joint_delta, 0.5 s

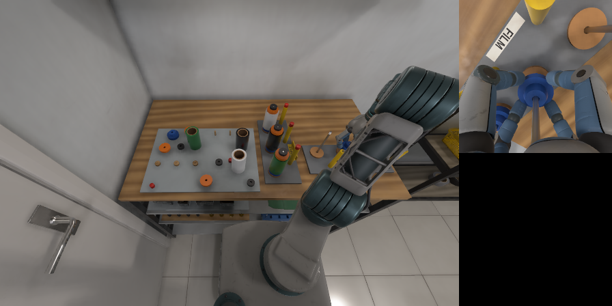R joints 35 3 23 103 0 54 -38, 503 -334 66, 0 0 -100, 100 0 0, 50, tips 0 -35 157, 35 0 157, 0 34 157, -34 0 157. Torso joints 545. Base. Head 2 55. Camera 12 165 686, 57 2 -82, 3 -100 0

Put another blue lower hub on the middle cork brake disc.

R498501492497500510509511t500492500i508500500m500508500r492500500 B500500500
